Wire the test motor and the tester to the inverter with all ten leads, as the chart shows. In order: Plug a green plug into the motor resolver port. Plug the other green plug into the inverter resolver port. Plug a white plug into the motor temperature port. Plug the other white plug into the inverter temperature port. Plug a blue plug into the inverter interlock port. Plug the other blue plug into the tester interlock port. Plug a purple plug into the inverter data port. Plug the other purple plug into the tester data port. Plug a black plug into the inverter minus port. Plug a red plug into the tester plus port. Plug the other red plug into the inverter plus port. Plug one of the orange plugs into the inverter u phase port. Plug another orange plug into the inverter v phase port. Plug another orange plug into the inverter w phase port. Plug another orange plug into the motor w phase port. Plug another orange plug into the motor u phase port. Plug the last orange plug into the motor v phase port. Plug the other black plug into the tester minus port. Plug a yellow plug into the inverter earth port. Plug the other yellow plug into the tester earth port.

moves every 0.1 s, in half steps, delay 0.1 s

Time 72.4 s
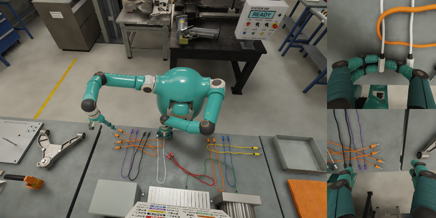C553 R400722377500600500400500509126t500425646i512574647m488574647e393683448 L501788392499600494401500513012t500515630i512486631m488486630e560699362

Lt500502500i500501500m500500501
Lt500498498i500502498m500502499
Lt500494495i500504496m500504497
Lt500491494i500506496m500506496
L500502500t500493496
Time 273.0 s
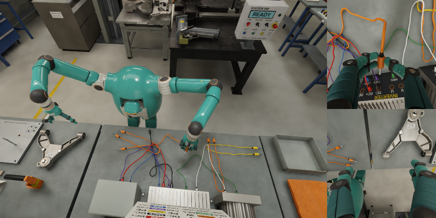C553 R343706380500600500400500510126t500425646i512574647m488574647e321651451 L536738343495600496593503464011t500513645i512486646m488485646e574669414

L481568385492470497500e447514404
L486572389494480499500e441526403
L488560397
L490546409
L492524430
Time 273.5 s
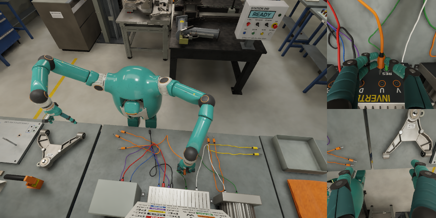C553 R343706380500600500400500510126t500425646i512574647m488574647e321652451 L532755314498600491598500482011t500513645i512486646m488485646e559673388

L496508456
L500500478t500482492i500516493m500517494
L499500492t500486494i500513494m500513495
hold
L500500498i500513495
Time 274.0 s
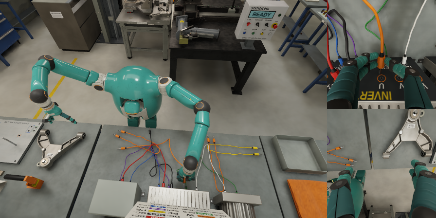C553 R343706380500600500400500510126t500425646i512574647m488574647e321652451 L531757306498599490598500482011t500514645i512486646m488485646e552678380

hold
hold
hold
L498498496500494500500
L497498494498488500500
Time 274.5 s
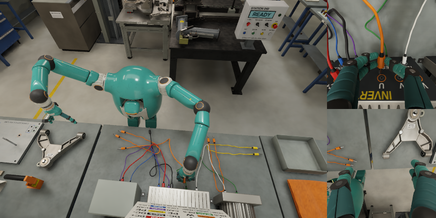C553 R343706380500600500400500510126t500425646i512574647m488574647e321652451 L531757305498599490598500483011t500514645i512486646m488485646e552678380

L497498492498486500500
L499498492498488500500
L499498492
L501498494500498500500
L499500494
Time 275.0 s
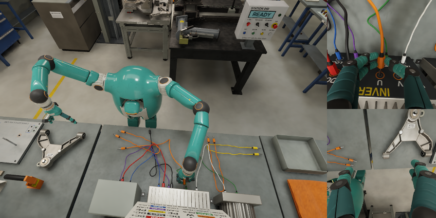C553 R343706380500600500400500510126t500425646i512574647m488574647e321652451 L531756303499599488600500492011t500514645i512486646m488485646e551678379

L499500492
L499500486
L497500484
L497500490
L500500496
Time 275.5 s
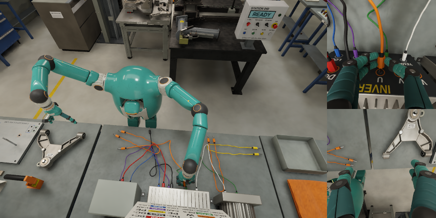C553 R343706380500600500400500510126t500425646i512574647m488574647e321652451 L530756300499599489600500492011t500514645i512486646m488485646e549679377

hold
hold
hold
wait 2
L502500498
hold
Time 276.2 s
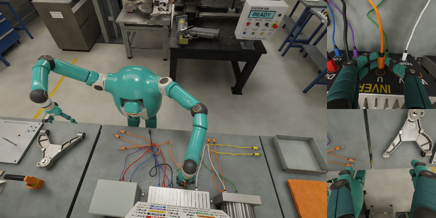C553 R343706380500600500400500510126t500425646i512574647m488574647e321652451 L531756300499599489600500492011t500514645i512486646m488485646e548679377

hold
L500500500t500485493i500514494m500514494
L500500498t500482491i500516493m500516493
L499500492t500479489i500518492m500518492
L499500486t500477488i500520491m500520491
L498500478t500474486i500522490m500522490
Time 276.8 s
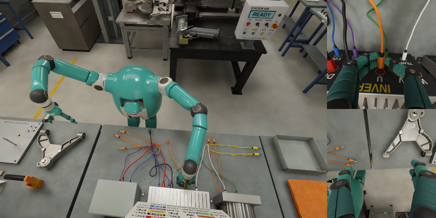C553 R343706380500600500400500510126t500425646i512574647m488574647e321652451 L531756300499599489600500492011t500513645i512486646m488485646e548680376

L497500472t500471484i500524488m500525488
L497498468
L497498464
L497498470t500472484
hold
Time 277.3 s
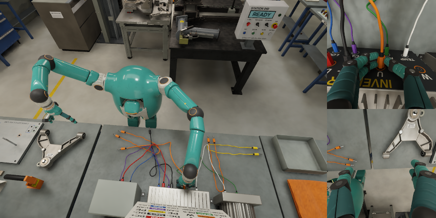C553 R343706380500600500400500509126t500425646i512574647m488574647e321652451 L530757295499599490600500492010t500513645i512486646m488485646e542683372

L498498482t500471482i500523489
hold
hold
L499498490498498500500t500484493i500512496m500513496
L500500498500498500500t500500501i500501500m500501500
L500500498t500502500i500499500m500499500
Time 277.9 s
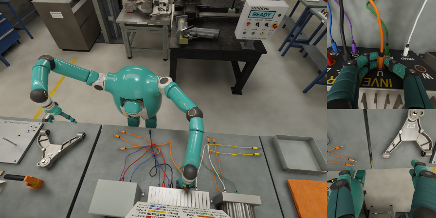C553 R343706380500600500400500510126t500425646i512574647m488574647e321652451 L530757295499599490600500492010t500513645i512486646m488485646e542683372

L500498500t500502500i500498500m500498500
L501488510t500503499i500497499m500497499
L498474522t500505500i500495500m500496500
L484456546t500505500i500496500
L464448566502502500500
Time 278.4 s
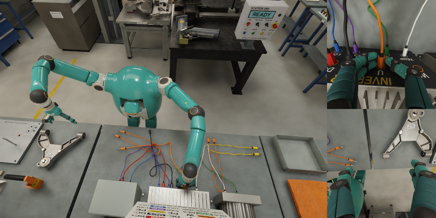C553 R343706380500600500400500510126t500425646i512574647m488574647e321652451 L530754297499599490600500493019t500518645i512482646m488482646e545680374

L433452575502506500500e523444536
L405466575502512500500t500501500
L388476571500526500500
L386484567500538500500
L384486565502544500500
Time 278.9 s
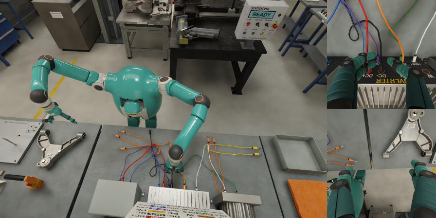C553 R343706380500600500400500510126t500425646i512574647m488574647e321651451 L510743316498599490598500482025t500522645i512479646m488480647e550667382

L382486565502548500500
L382486565502550502500e458480482
L384486565502550502500
L384488565500548500500
L383488563500548500500
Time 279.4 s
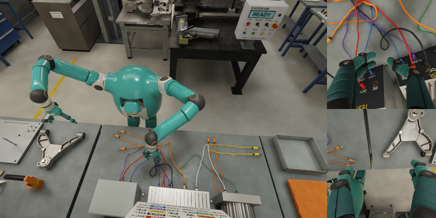C553 R343706380500600500400500509126t500425646i512574647m488574647e321651451 L478739333494599492581500441025t500522645i512479646m488480647e541662378

L383486563502548502500
L384486565502548502500
L384488565500548502500e414486480
L383486563500548500500
L381486563500548500500
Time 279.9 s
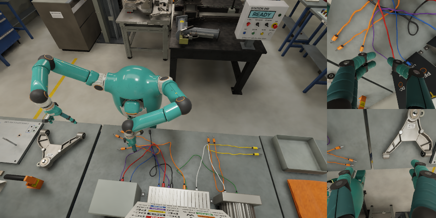C553 R343706380500600500400500510126t500425646i512574647m488574647e321651451 L446736351491599495547500412025t500522645i512479646m488480647e520659372

L381486563500548502500
L383488563500548502500
L385486563500548502500
L384486565500548502500
L383488563500546502500
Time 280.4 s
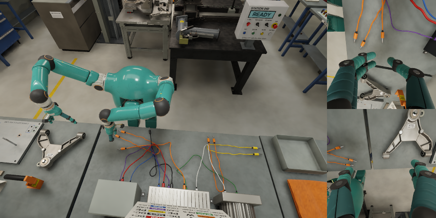C553 R343706380500600500400500510126t500425646i512574647m488574647e321651451 L413732368490600499503500400025t500522645i512479646m488480647e492660370

L393490558500534500500
L408490551500522500500
L435492536500512502500
L460494522
L481498508
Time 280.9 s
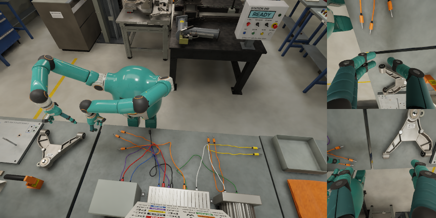C553 R343706380500600500400500510126t500425646i512574647m488574647e321651451 L387729383491600503474500403025t500522645i512479646m488480647e466663377

hold
hold
hold
B500502500
B499507500
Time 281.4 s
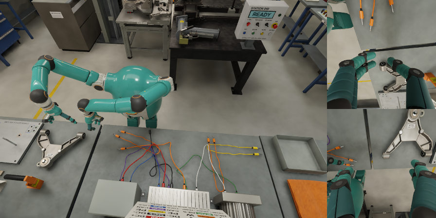C553 R343706380500600500400500510126t500425646i512574647m488574647e321651451 L384729384490599503474500403025t500522645i512479646m488480647e464663378

B497514500
B494520500
B493526500
B492530500
B492533500
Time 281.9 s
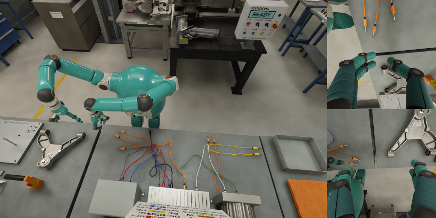C553 R353706381500600500400500510126t500425646i512574647m488574647e329652452 L395729385490599503474500403025t500522645i512479646m488480647e473663380

B491534500
B491533500
B492530500
L498500502 B493527500
B495522500
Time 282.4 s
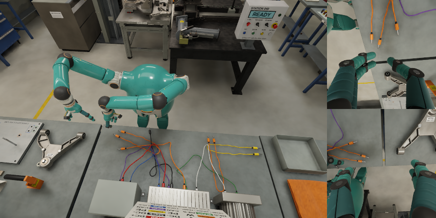C553 R372706384500600500400500510126t500425646i512574647m488574647e348651455 L413728389490599503474500403025t500522645i512479646m488480647e491663383

B496515500
B498508500
hold
hold
hold
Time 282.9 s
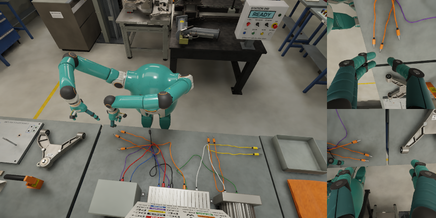C553 R377706385500600500400500510126t500425646i512574647m488574647e355651456 L419729389490599503474500403025t500522645i512479646m488480647e498663384

hold
hold
hold
hold
L501518506
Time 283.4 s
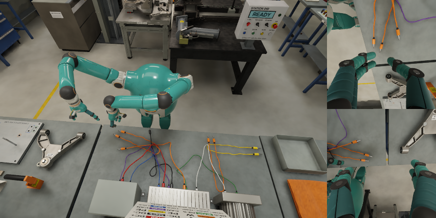C553 R377706385500600500400500510126t500425646i512574647m488574647e355651456 L418729389490599503474500403025t500522645i512479646m488480647e498663384

L501538512
L502568520
L503594528
L503614536
L504622540
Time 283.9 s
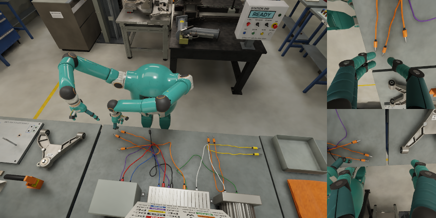C553 R377706385500600500400500510126t500425646i512574647m488574647e355651456 L419746395490599503474500403025t500522645i512479646m488480647e496669382

L502616538
L503600532
L502572524
L501544514
L501520506
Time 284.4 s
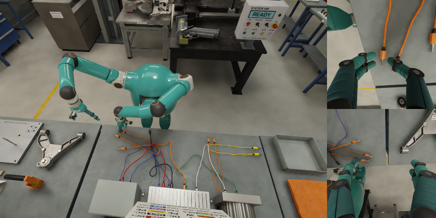C553 R377706385500600500400500510126t500425646i512574647m488574647e355652456 L419772403490599503474500403025t500522645i512479646m488480647e490682383

L500508502
hold
hold
hold
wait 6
L496510496500504500500
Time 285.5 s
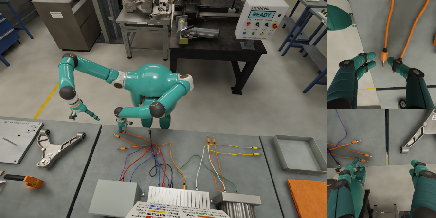C553 R377706385500600500400500510126t500425646i512574647m488574647e355651456 L419774403490599503474500403025t500522645i512479646m488480647e489683383

L491524491
L491532491500504500500
L493534493
L497530494
L500522498
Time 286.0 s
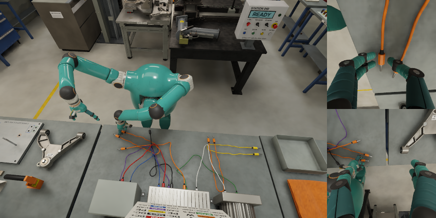C553 R377706385500600500400500510126t500425646i512574647m488574647e355651456 L418781402490599503471500404025t500522645i512479646m488480647e488688384

L500510500
L500504500
hold
L500500500
Lt500496500i500503500m500504500
L500502500i500504500m500505500
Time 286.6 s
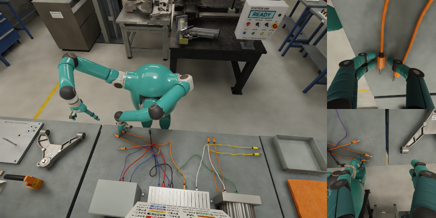C553 R377706385500600500400500510126t500425646i512574647m488574647e355651456 L418783401490599503472500404025t500522645i512479646m488480647e487690384

L500504500t500495500m500505500
L500504500t500495500i500504500m500505500
L500506500t500496500m500505500
Lt500501500i500504501m500501500
Lt500501500
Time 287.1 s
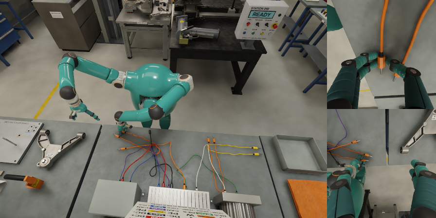C553 R377706385500600500400500510126t500425646i512574647m488574647e355651456 L418783402490599503472500404014t500516646i512484646m488485647e487691384

L500502498i500504501
L500500498i500504501
L500496498t500496499i500503499m500504499
L500492498t500487495i500509496m500511496
L502478496t500479490i500515493m500517493
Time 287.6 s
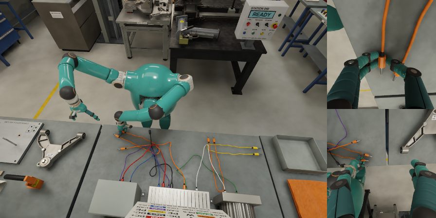C553 R377706385500600500400500510126t500425646i512574647m488574647e355651456 L418782402490599503472500404013t500517646i512486647m488486647e487690384

L503464494t500483492i500512494m500513494
L505452489t500484493i500512495m500513495
L509446489
L519442484m500512495
L528440481502500500500
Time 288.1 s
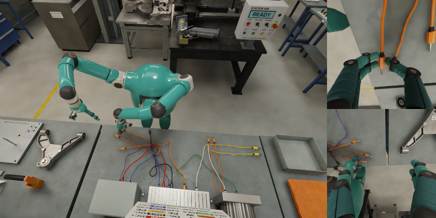C553 R377706385500600500400500510126t500425646i512574647m488574647e355652456 L419771399490599503472500404011t500515645i512487646m488487646e491684382

L544438476
L558438473502496500500
L570442471500492498500
L578448471502488498500
L581456468502484498500
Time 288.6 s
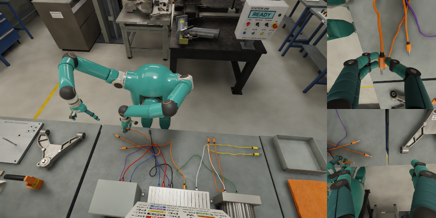C553 R377706385500600500400500510126t500425646i512574647m488574647e355652456 L434754392490599503476500403011t500515645i512487646m488487646e506671377

L583462468502482500500t500482492i500514494m500514494
L586466470502482498500t500484493i500512495m500512495
L586468472502482498500
L586468474504482498500
L588468474504482498500e591472512
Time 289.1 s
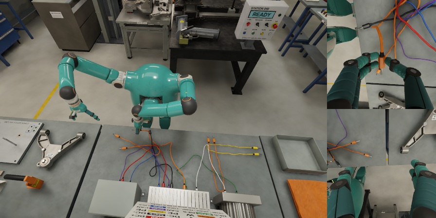C553 R377706385500600500400500510126t500425646i512574647m488574647e355652456 L457744384489599503492502400011t500515645i512487646m488487646e531663373

L588468476504484498500e592476518
L587466480504484498500
L589466482506482497500
L589466482506482497500
L589466484506482497500
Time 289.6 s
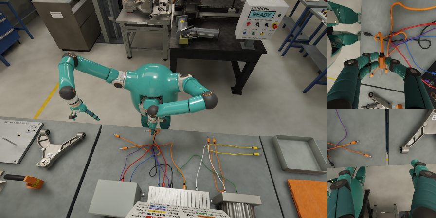C553 R377706385500600500400500510126t500425646i512574647m488574647e355651456 L481735379489599505509506401011t500515645i512487646m488487646e557658378

L589466486506482495500
L589466488506484495500
L587464490506484497500
L588464492506482497500t500483493i500513494m500513495
L590464492506482495500t500481491i500515493m500515494e563498556
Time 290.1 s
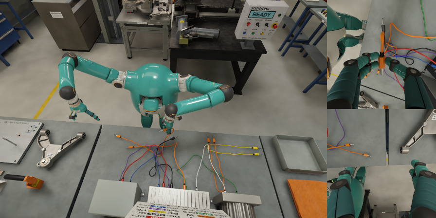C553 R377706385500600500400500510126t500425646i512574647m488574647e355651456 L506726375490599509525511404011t500515645i512487646m488487646e580657390

L589466490504484496500t500479490i500517492m500516493e558500557
L589466490502484496500t500478490i500518492m500517493e556506559
L590464492502482496500
L590462492500482496500
L590466492500482496500
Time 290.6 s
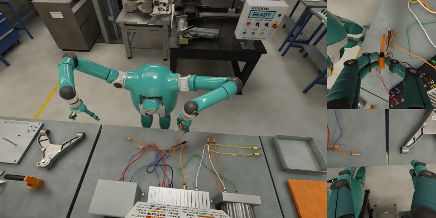C553 R377706385500600500400500509126t500425646i512574647m488574647e355651456 L531716373491599509541513410010t500515645i512487646m488487646e597659407

L589466490498484496500
L588466492498488496500
L582468492498492496500
L562476494498494498500
L540484496498498498500
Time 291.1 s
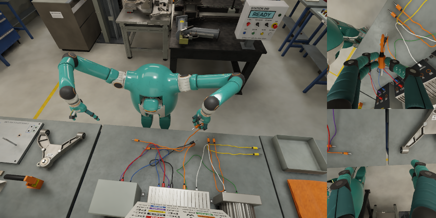C553 R377706385500600500400500510126t500425646i512574647m488574647e355651456 L554707371491599506552510415010t500515645i512487646m488487646e607664421

L520492498
hold
hold
hold
hold
hold
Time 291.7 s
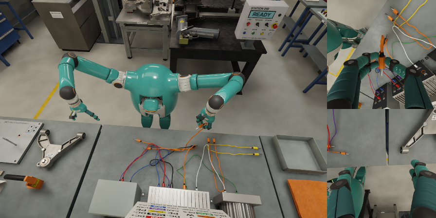C553 R377706385500600500400500510126t500425646i512574647m488574647e355651456 L558706371492600505552509415010t500515645i512487646m488487646e608665424

hold
B497500500
B488500500
B479500501
B479500501
B488500501
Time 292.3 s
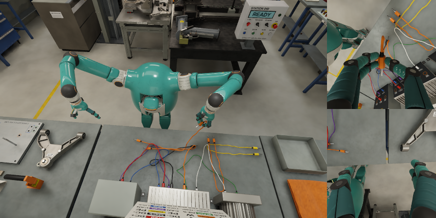C553 R378706390500600500400500509126t500425646i512574647m488574647e355651460 L558706377492600506552509415010t500515645i512487646m488487646e609665428

hold
hold
hold
hold
hold
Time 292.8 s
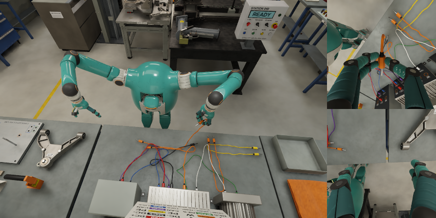C553 R378706392500600500400500509126t500425646i512574647m488574647e356651463 L558706378492600506552509415010t500515645i512487646m488487646e609665431

hold
L500502496
hold
hold
L501516506502500500500
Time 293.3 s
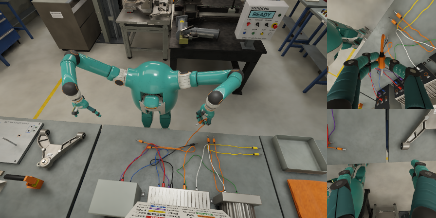C553 R378706392500600500400500509126t500425646i512574647m488574647e356651463 L558706378492600505552509415010t500515645i512487646m488487646e609665431

L501538510506502499500
L501562514510508499500
L499578516510512499500
L496586520508516499500
L492588523506518501500
